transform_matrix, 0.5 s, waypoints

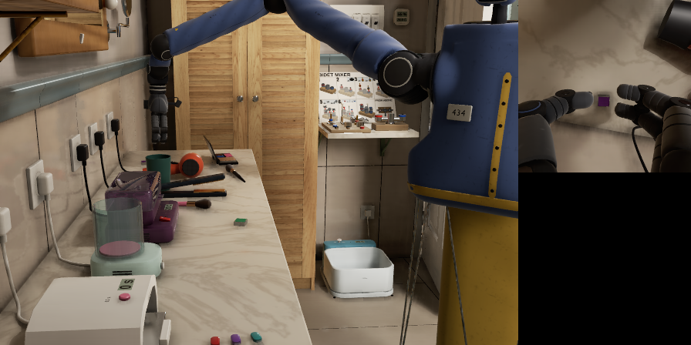R 258 -1100 78, 4 -1 -100, 60 80 1, 31, tips 0 -27 159, 15 26 160, -15 26 160. Base. Camera 1595 425 441, -76 -60 -23, -62 78 0
matrix: -0.798 0.601 0.039 0.258 0.601 0.799 -0.014 -1.100 -0.040 0.013 -0.999 0.078; gripper: 0.031; thumb: 0.000 -0.027 0.159; index: 0.015 0.026 0.160; middle: -0.015 0.026 0.160
base: 0.000 0.000 0.000

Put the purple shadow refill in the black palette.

matrix: -0.804 0.594 0.041 0.299 0.592 0.805 -0.043 -1.126 -0.059 -0.010 -0.998 0.034
